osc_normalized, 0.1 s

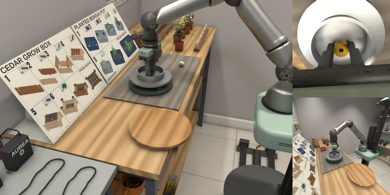R 604 100 77, 0 0 -100, -23 -97 0, 30. Base. Camera 257 1136 636, 28 -80 -53, -95 -33 -2

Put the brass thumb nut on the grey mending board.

[0.000, -0.001, 0.005, 0.001, 0.000, 0.033, 1.00, 0.000, 0.000, 0.000]
